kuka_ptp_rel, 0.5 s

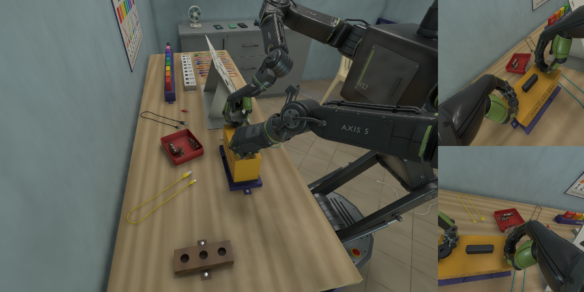R joints 110 30 -114 114 59 -70 125, 509 -68 139, 11 28 -95, 90 -43 -2, 18, tips 14 31 124, 24 63 125, 6 64 124, -10 42 57, -22 42 51. L joints 110 40 -118 105 87 -34 50, 510 70 139, -13 -26 -96, -91 42 1, 18, tips 16 -31 124, 24 -63 125, 5 -64 124, -10 -41 57, -22 -41 51. Torso joints 369. Base. Camera 671 503 566, -13 -73 -67, -98 18 0

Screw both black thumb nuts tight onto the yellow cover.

R: PTP_REL {A1 -2.58, A2 -15.75, A3 2.87, A4 -14.46, A5 15.42, A6 -24.75, A7 31.95}
R: GRIP(3.1)
R: SET_thumb({thumb_x 0.5, thumb_y -3.1, thumb_z 2.1})
R: SET_index({index_x 0.7, index_y 0.9, index_z 0.1})
R: SET_middle({middle_x 0.1, middle_y 0.9, middle_z 1.0})
L: PTP_REL {A1 -6.58, A2 0.42, A3 8.10, A4 -7.46, A5 18.95, A6 -5.35, A7 -33.06}
L: GRIP(2.8)
L: SET_thumb({thumb_x -1.3, thumb_y -1.0, thumb_z -1.1})
L: SET_index({index_x 0.1, index_y -0.1, index_z 0.0})
L: SET_middle({middle_x 0.3, middle_y -0.1, middle_z -0.8})
L: SET_ring({ring_x -0.1, ring_y -1.9, ring_z -0.5})
